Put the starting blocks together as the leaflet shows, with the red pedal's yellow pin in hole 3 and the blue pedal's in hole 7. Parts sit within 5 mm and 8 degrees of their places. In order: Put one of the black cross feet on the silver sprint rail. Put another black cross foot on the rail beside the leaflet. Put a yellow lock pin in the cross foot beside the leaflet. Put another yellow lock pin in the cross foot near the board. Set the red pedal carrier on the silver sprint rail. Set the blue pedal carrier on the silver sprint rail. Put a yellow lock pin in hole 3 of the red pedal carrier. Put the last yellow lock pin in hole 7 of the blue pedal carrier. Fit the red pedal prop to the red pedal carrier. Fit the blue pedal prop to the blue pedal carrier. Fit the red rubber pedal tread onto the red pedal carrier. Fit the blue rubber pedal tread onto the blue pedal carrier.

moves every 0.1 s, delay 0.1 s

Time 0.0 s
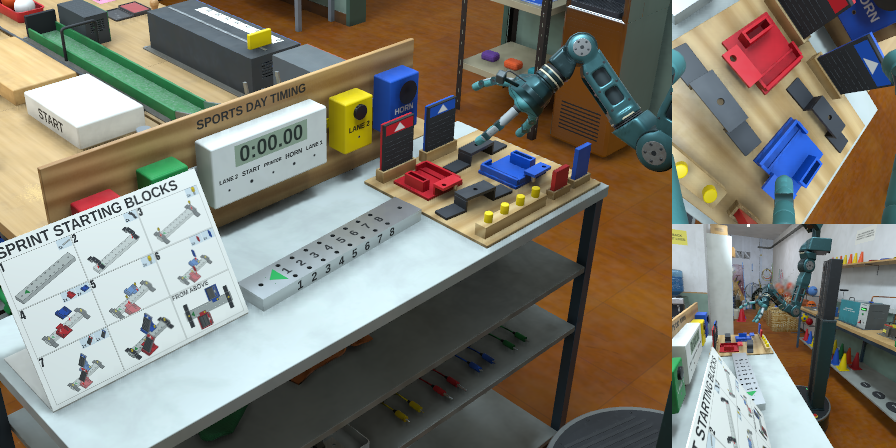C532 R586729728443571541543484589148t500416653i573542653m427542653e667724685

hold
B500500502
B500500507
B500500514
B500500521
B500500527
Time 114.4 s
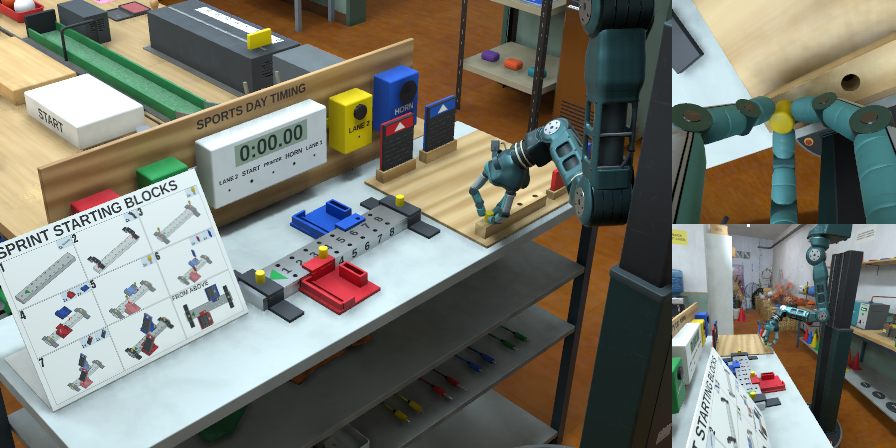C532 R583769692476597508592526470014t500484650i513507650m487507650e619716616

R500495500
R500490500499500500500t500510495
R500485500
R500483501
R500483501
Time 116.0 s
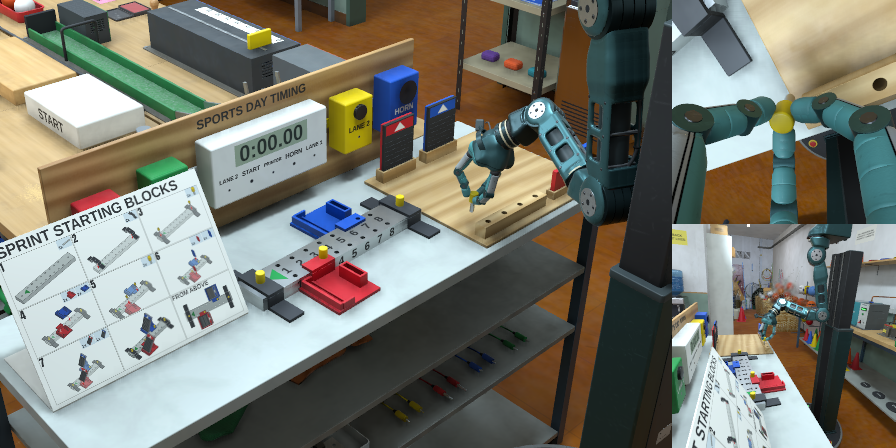C532 R569757692476596514593527474014t500484650i513507650m487507650e625717621

R447500502508495504500
R447500503504494504500
R446500503501494503500
R446500503498493501500
R447500504494493497500
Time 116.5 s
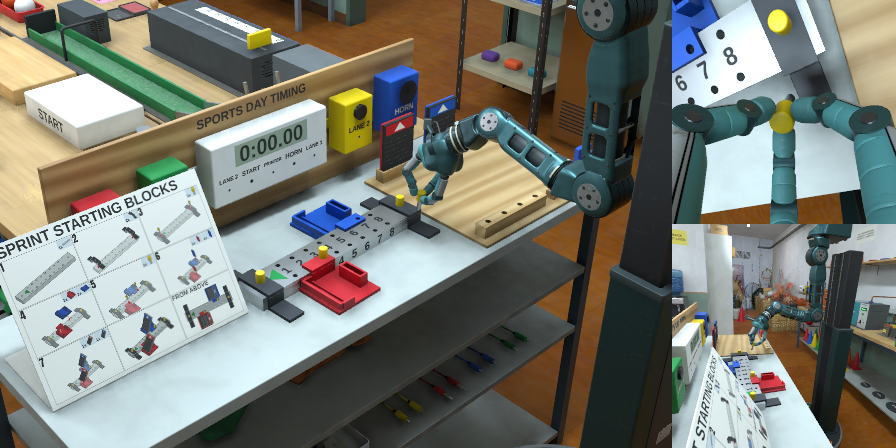C532 R539757693470593519593533487014t500484650i513507650m487507650e617718636

R447500504490493493500
R450501503490494492500
R457503503492496493500
R470507502496498496500
R484510501
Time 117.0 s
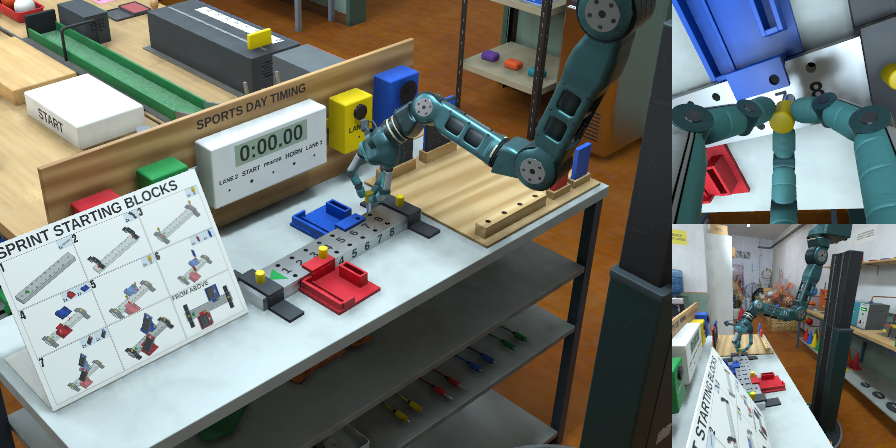C532 R515758695480598503598520493014t500484650i513507650m487507650e596714652

R495507500
R500502499500500501500
R501500500
hold
hold
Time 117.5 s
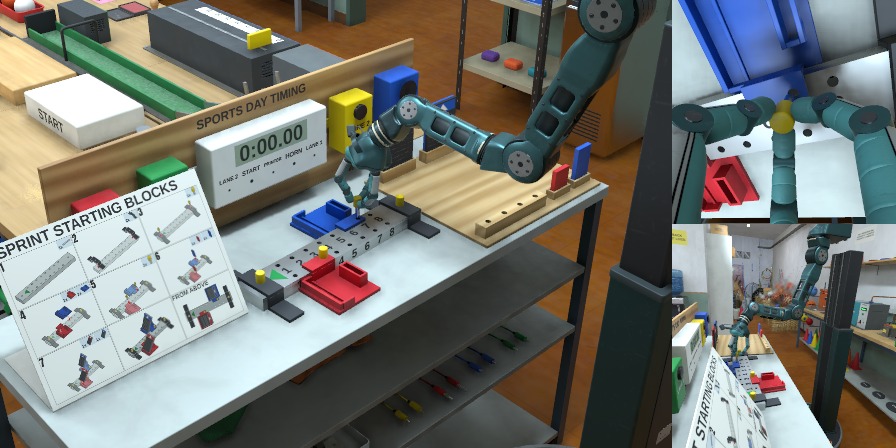C532 R511761695480598502598520493014t500484650i513507650m487507650e592713654

hold
R501504500
R501508500500500499500
R501509500
R500509500
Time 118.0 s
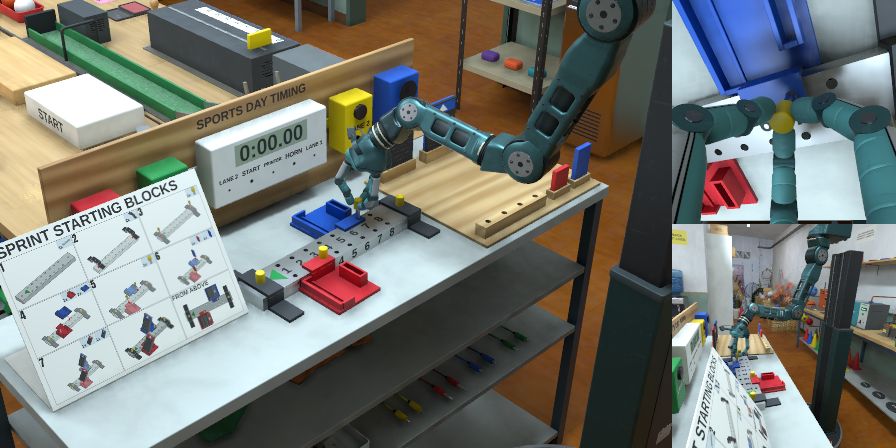C532 R511763695481598502598519493014t500484650i513507650m487507650e592713654

R500511500
R500510500
R500509500
R500508500
R500505500
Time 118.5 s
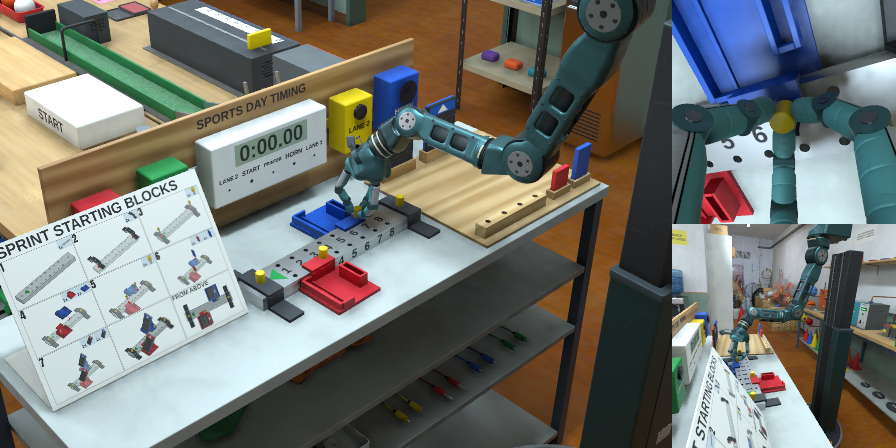C532 R511769695481598502598519493014t500484650i513507650m487507650e592713654

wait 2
Rt500505498i493496497m507496497
Rt500501500i499500500m501500500
Rt500499500i501500500m499500500
Rt500498500i501501500m499501500
Rt500498499i502501499m498501499
Rt500498500i502501500m498501500
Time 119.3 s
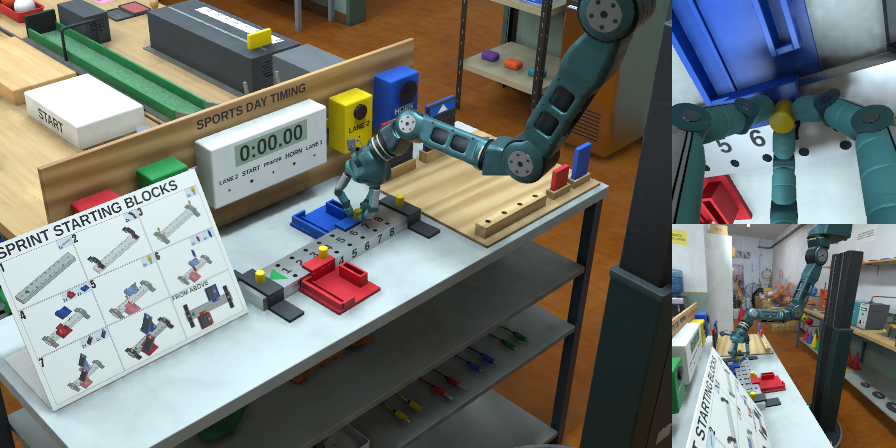C532 R511770695481598502598519493018t500481650i515509650m485508650e592713654

Rt500492501i508505501m492505501
Rt500492502i508505502m491505502
Rt500493502i507504502
Ri504502501m496502501
R501495501t500498500m498501501
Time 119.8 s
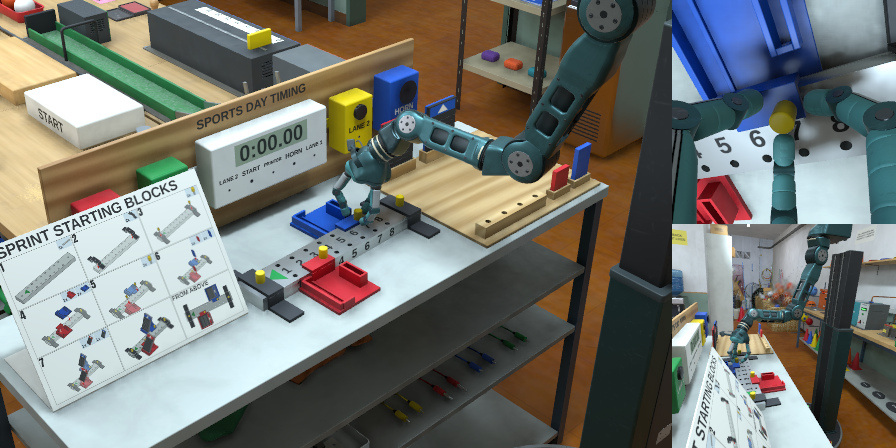C532 R511770695481598502598519493037t500473652i523513652m477513652e592713654

R502487501i502501501m498501501
R510480503t500502500i499500500m501500500
R520475506501501500500t500506499i494497498m506497498
R532476510503503501500t500501500i498499500m502499500
R542479512506506503500t500503499i496498499m504498499
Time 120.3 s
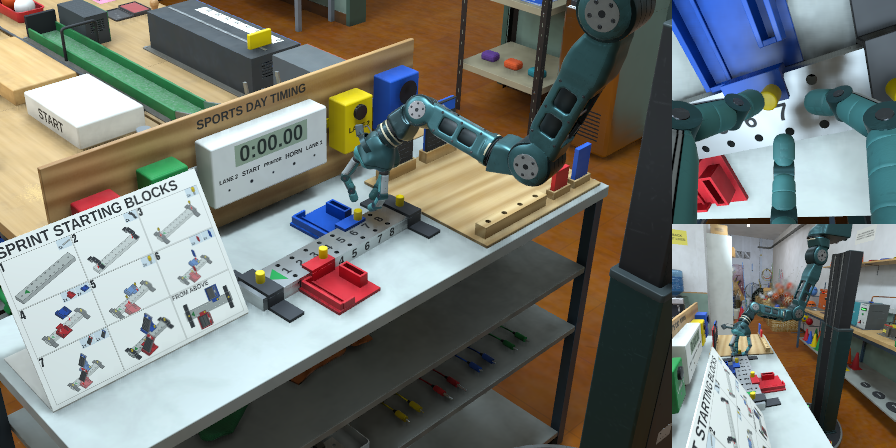C532 R519759698480598504598520491033t500475652i521512651m479512651e598715652

R548484514509509504500t500499500i501501501m499501501
R551488514511511505500t500499501
R551492515511512506500t500499501
R551495515510512506500
R551497515508511504500
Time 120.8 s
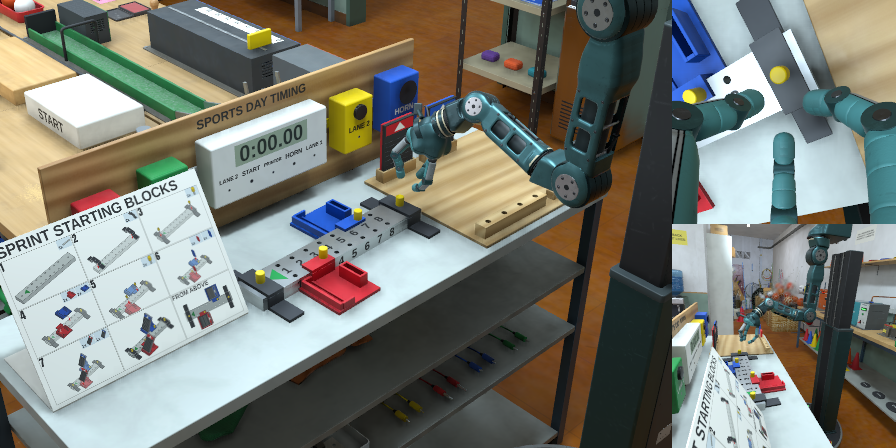C532 R544753706474593525592532479035t500474653i522513652m478513652e614718640

R551498516505511502500
R550499517502512499500
R550500516501512497500
R550501516500511497500
R551501516500512496500
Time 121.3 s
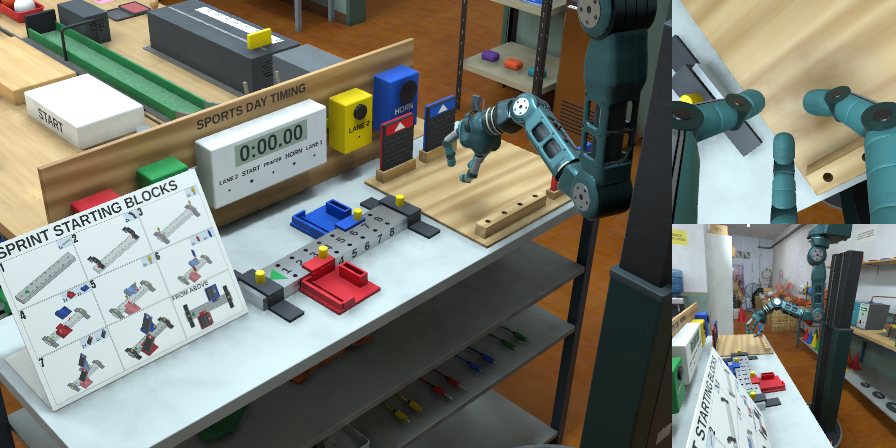C532 R572752715479591536585535461035t500474653i522513652m478513652e621718627

R550501517499512494500
R548501517496512491500
R547500517494513488500
R545500516494513487500
R545500516494512487500
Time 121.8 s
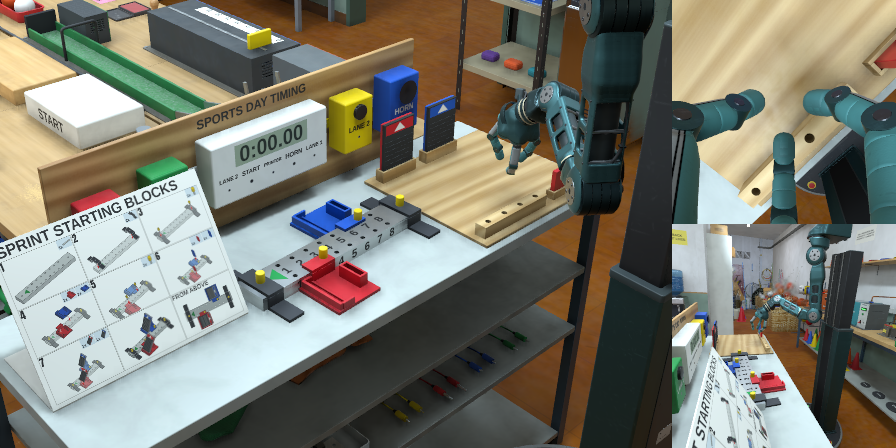C532 R602752724504595532577518439035t500474653i522513652m478513652e617718632

R546500516495512487500
R546501515496510488500
R545503515498507491500
R537507512499504495500
R524511508
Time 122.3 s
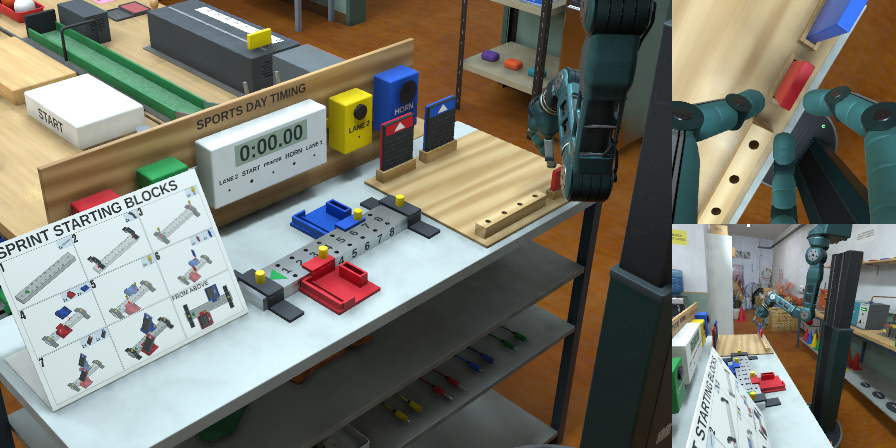C532 R627754732525594524568501427035t500474653i522513652m478513652e618718643

R512511504
hold
hold
hold
hold
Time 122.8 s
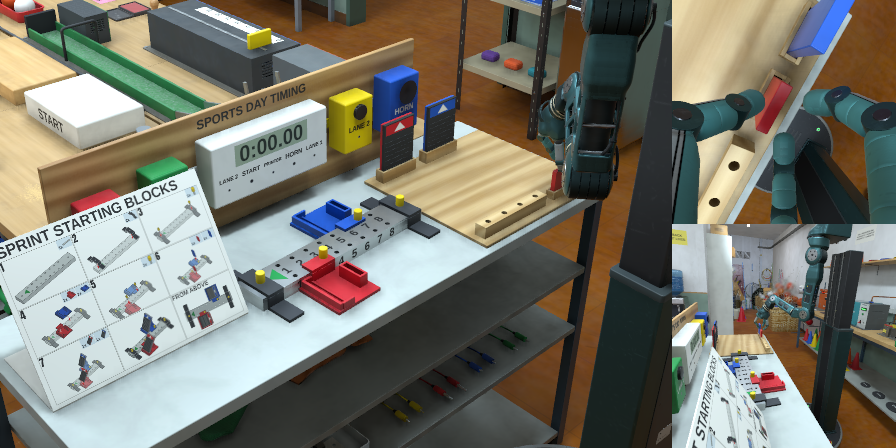C532 R630756733525594524568500427035t500474653i522513652m478513652e618718643

R500506500
R500512500
R500515500
R500515500501500499500t500503500i498499500m502499500
R500514499t500503499i497498499m503498499
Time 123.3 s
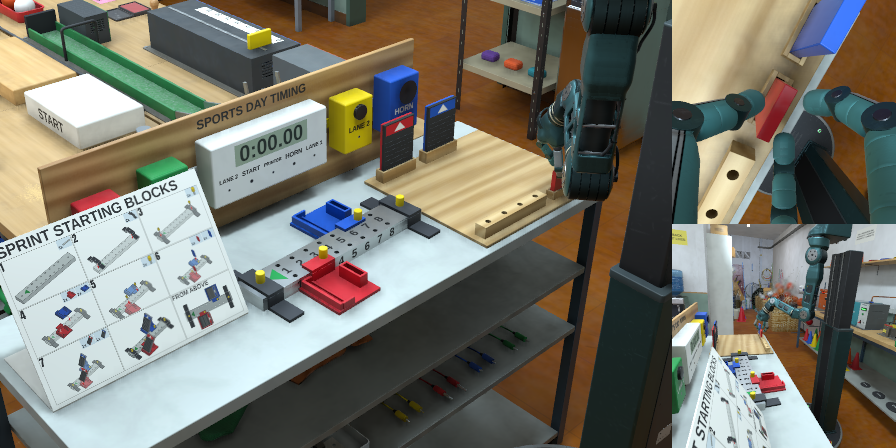C532 R630762733526594524568500427034t500475653i522513652m478513652e618718642

R500512499t500511496i486492494m514492494
R500507500t500502500i498499500m502499500
Rt500506498i493496497m507496497
Rt500510496i489494495m511494495
Rt500514494i485491492m515491492
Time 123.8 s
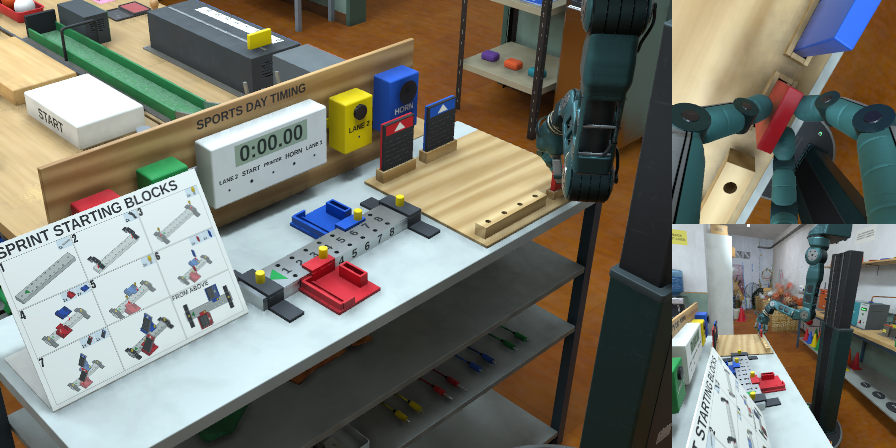C532 R630766733526593524568500427014t500482651i512507649m488507649e618718641

Rt500521488i478488485m522488485
R500498500t500524486i477487482m523487482
R500492500t500527485i478487483m522487483
R500485500
R500481500
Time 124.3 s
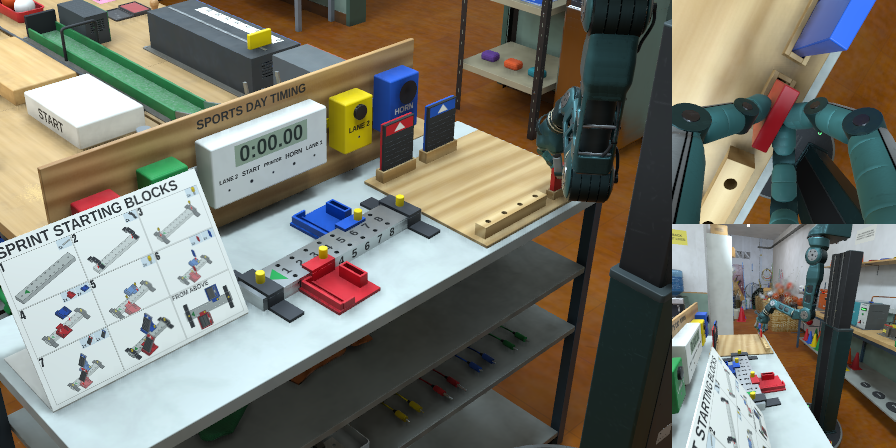C532 R630762733526593524568500427006t500481652i506504647m494504647e618718642

R500481500
R500488500
R500496500
hold
hold
R492496498
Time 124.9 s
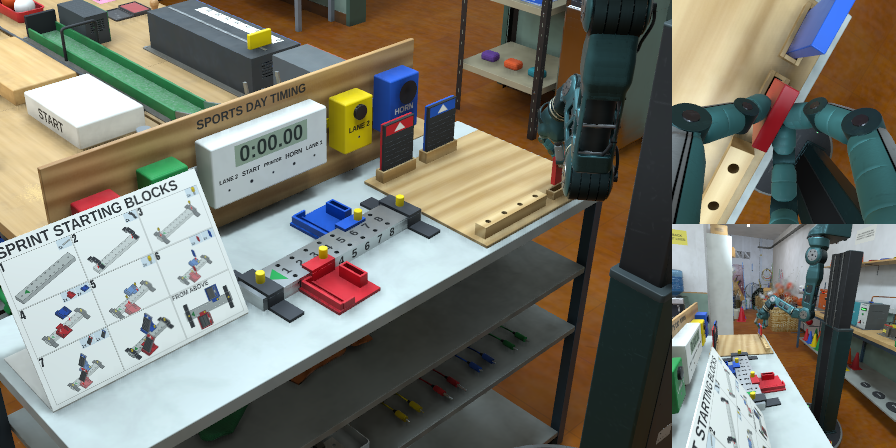C532 R630757733526593524568500427006t500481652i506504647m494504647e618718643

R482493497500500501500t500528484i481488484m519488484
R471493494500497502500
R462495492500494503500i481488484m519487484
R456496490501490506500i481487484m519487484
R455497488502486509500i481487484m519487484
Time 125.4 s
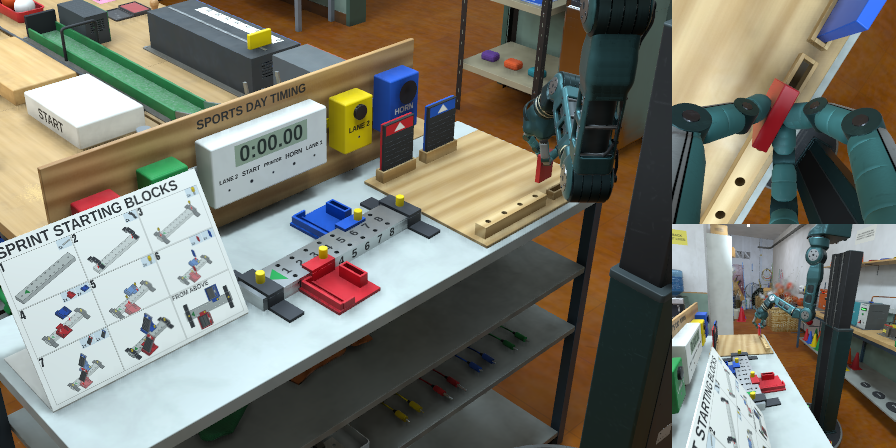C532 R615754730521594526572503431006t500481651i506504647m494504647e617718639

R458497486503484509500i480488483m521488483
R461498485503483509500
R462498484504483509500
R462499483504483508500
R461499480504482506500
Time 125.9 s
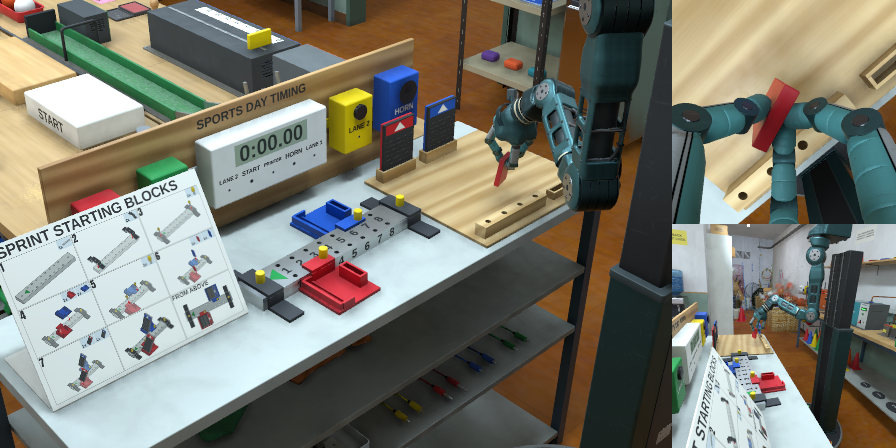C532 R592753722496594534588519457006t500481652i506504647m494504647e618718631

R459499478503482505500
R457499476502482504500
R456499475501481502500
R456499473501480501500
R456499472501481501500
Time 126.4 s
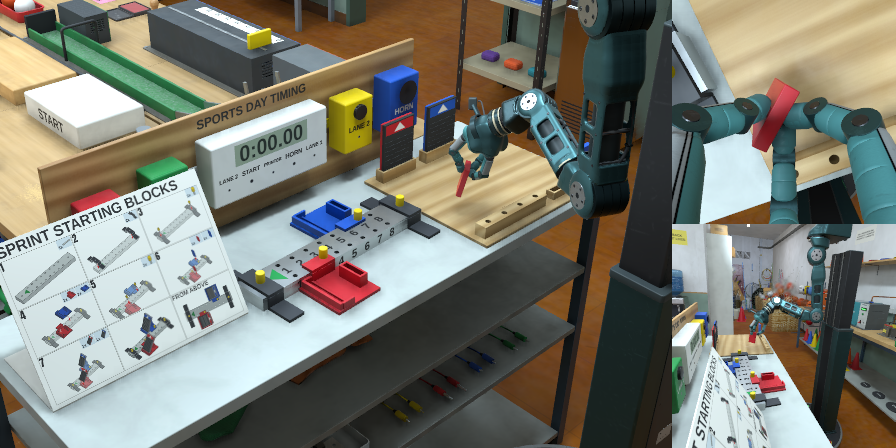C532 R568752709478591534596526491006t500481652i506504647m494504647e621718628

R458499470500481500500
R459499469500481500500
R459500467500481500500
R460500466500481499500
R462500466500481498500
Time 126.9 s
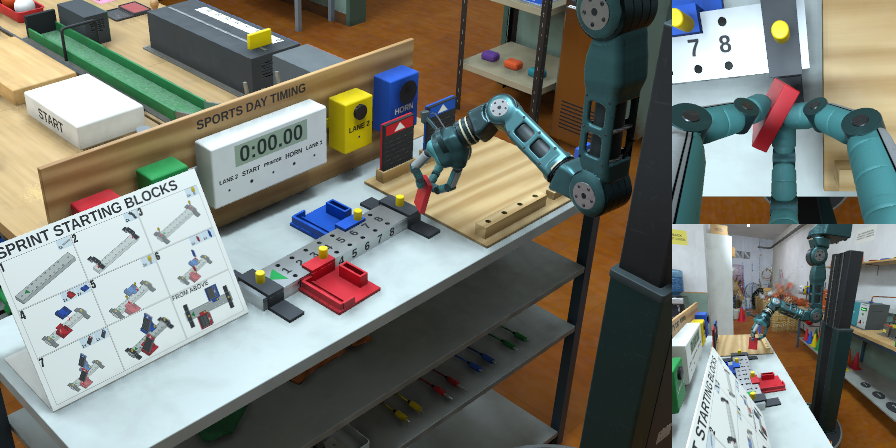C532 R545752691468591525593525526006t500481652i506504647m494504647e620718632

R462501465500481498500
R463501463501481498500
R465501461502481499500
R466501459503482501500
R468501457504484502500
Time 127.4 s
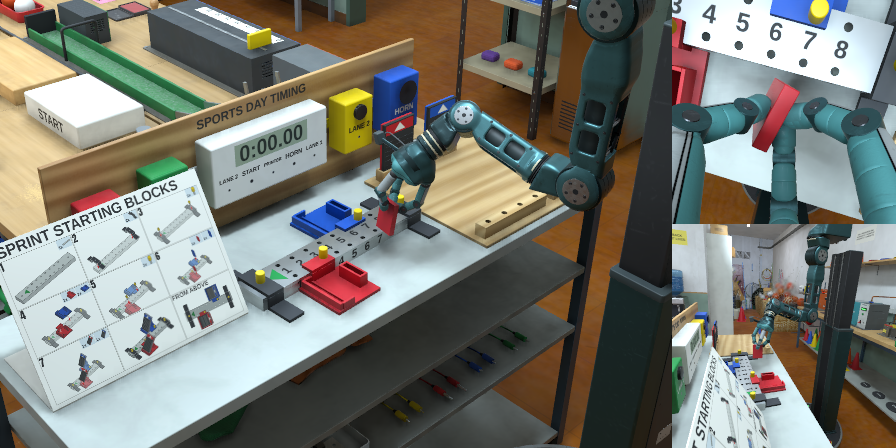C532 R526753673465592517581521555006t500481652i506504647m494504647e615718638

R472504457503489502500
R476506460502493502500
R482509471
R490511483
R496508493
